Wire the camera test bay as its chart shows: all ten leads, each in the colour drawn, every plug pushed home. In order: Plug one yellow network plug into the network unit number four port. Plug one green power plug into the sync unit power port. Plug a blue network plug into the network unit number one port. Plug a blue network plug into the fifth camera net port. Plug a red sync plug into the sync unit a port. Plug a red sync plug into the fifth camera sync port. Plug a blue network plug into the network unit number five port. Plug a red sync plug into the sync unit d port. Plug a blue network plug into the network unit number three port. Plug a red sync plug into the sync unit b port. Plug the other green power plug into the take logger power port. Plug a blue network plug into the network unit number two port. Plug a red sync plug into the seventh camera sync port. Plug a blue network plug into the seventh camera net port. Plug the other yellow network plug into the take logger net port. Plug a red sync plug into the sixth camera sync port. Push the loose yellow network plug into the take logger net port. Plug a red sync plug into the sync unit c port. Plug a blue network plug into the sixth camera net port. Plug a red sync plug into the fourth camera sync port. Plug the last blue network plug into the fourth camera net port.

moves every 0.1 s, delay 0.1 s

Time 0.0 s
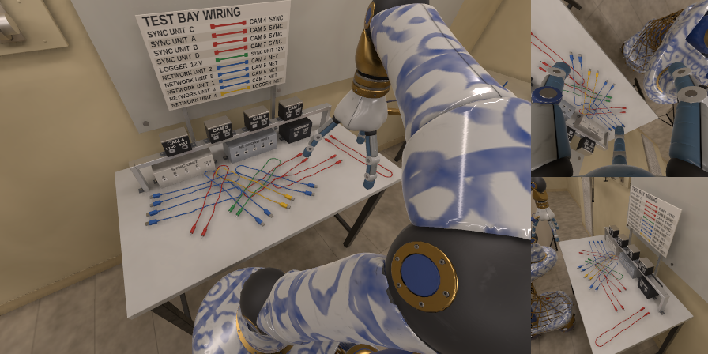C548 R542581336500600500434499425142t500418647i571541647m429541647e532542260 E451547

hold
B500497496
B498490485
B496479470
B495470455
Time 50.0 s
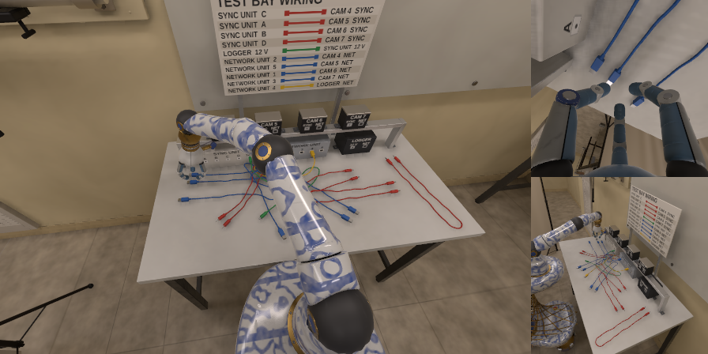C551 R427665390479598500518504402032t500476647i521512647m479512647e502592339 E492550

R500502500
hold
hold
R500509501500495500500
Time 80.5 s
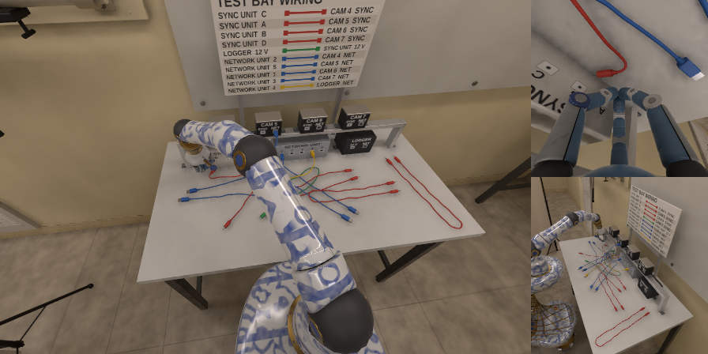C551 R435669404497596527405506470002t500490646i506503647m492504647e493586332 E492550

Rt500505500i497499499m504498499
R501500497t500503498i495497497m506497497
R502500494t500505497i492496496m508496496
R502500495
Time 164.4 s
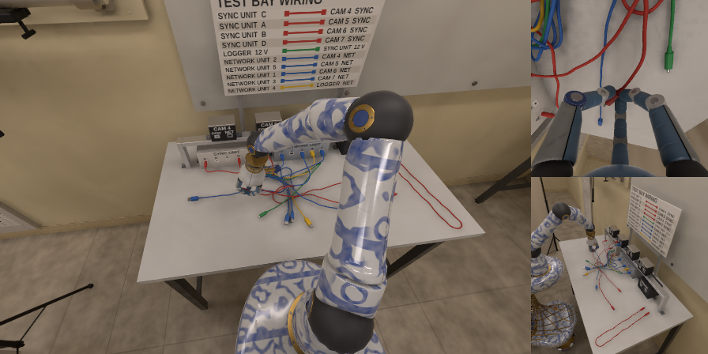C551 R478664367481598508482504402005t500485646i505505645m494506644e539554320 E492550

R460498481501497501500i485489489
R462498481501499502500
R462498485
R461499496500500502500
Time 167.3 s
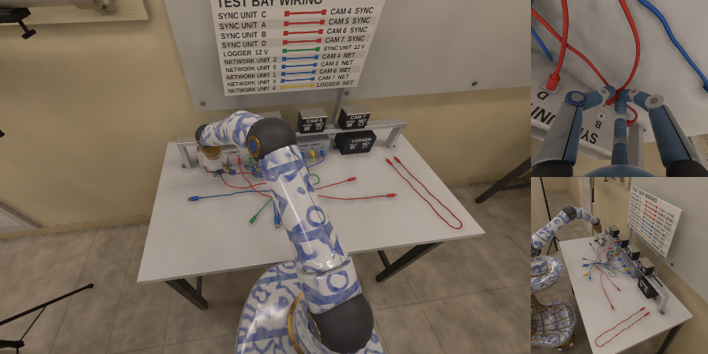C551 R452671398497597526406505468005t500485646i505505645m494506644e501572329 E492550

R493495506495503500500
R492494508494504499500
R492494508494504499500
R494496507
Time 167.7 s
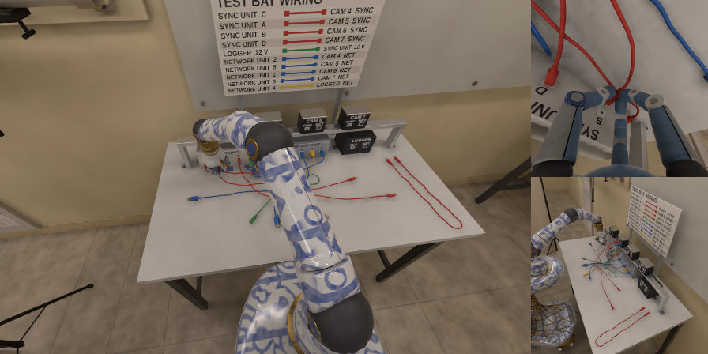C551 R449669401498598519404504471005t500485646i505505645m494506644e499579332 E492550

R497499506
R498501506
R498502506
R497502505
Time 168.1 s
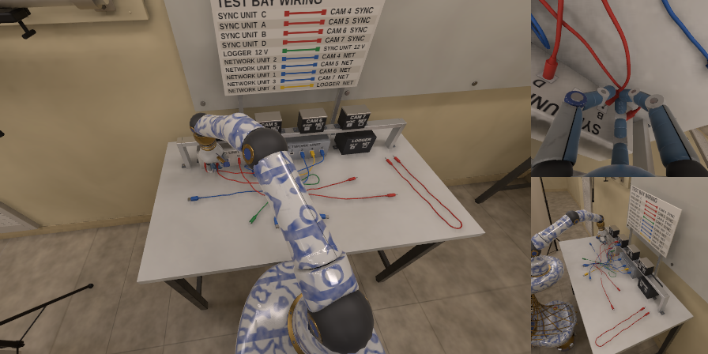C551 R448669403499599517404504472005t500485646i505505645m494506644e498583333 E492550

R497501504501500500500
R498500503506499501500
R500499502511498502500
R500498501509498501500t500516491i484488487m515489489
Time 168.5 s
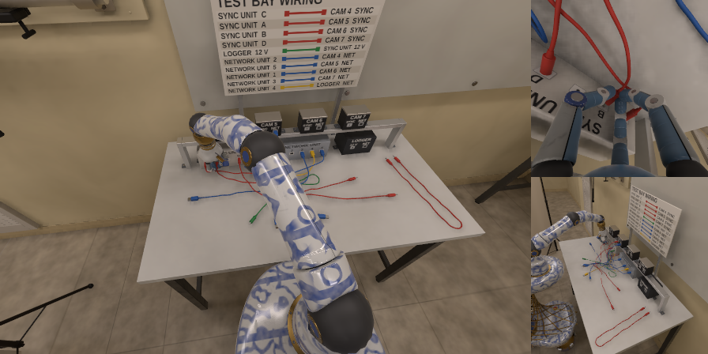C551 R447670405498597522404505472005t500485646i505505645m494506644e497580332 E492550

Rt500518490i481487485m517488487
R499499501501500500500t500520489i479485483m520487485
R500499501t500521488i478485481m521486483
hold
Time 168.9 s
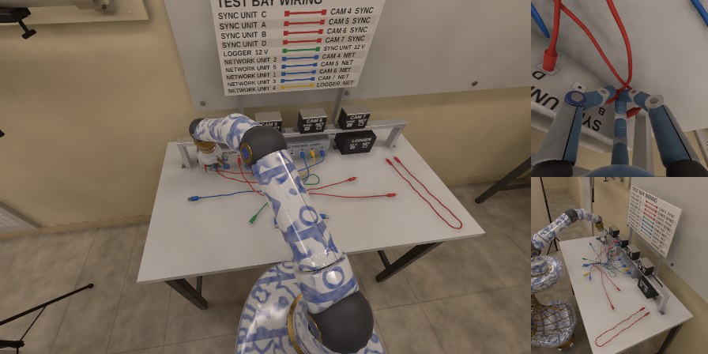C551 R447669405498596528405506471004t500485646i505505645m494506644e497578331 E492550

Ri478485482
hold
Rt500522487i477484480m521485482
R500499503m522485481
R500500505i476484479
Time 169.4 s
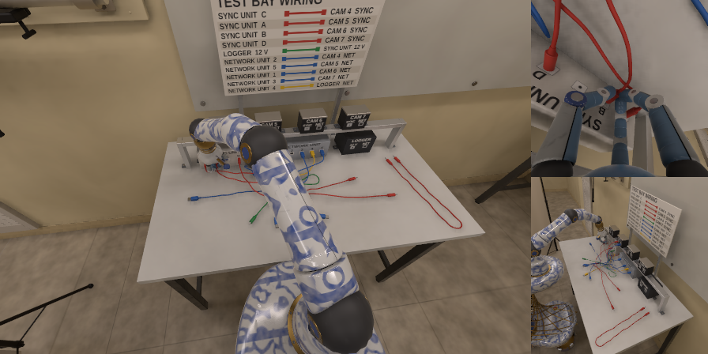C551 R447669405498596528405506471004t500485646i505505645m494506644e497578331 E492550

R499500506
R499500506t500522487
R499499507
R500499508
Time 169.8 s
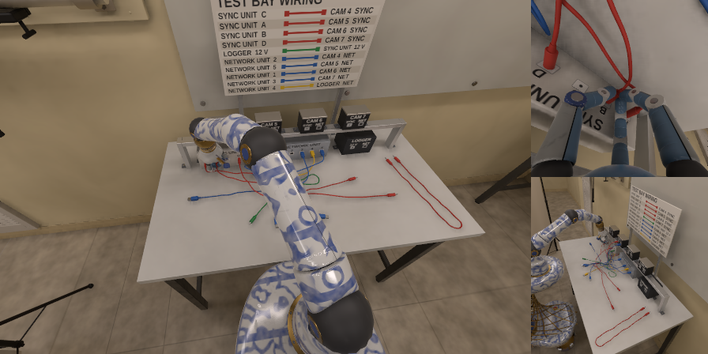C551 R447669407498596528405506471004t500486646i505506645m494506644e497580332 E492550

R500500508
R499500508i476483479
hold
hold
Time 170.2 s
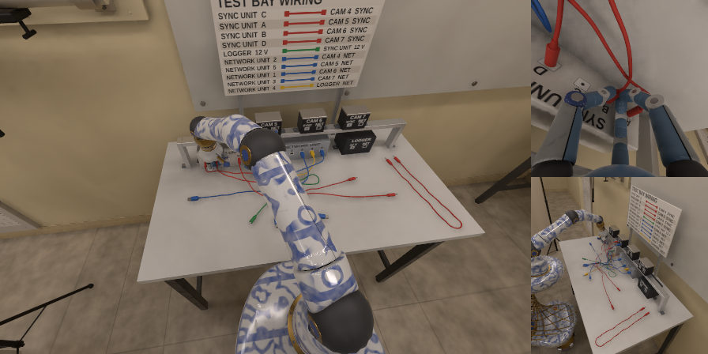C551 R447669408497596528405506471004t500486646i505506645m495506644e497581332 E492550

hold
hold
R500500501
R501500498
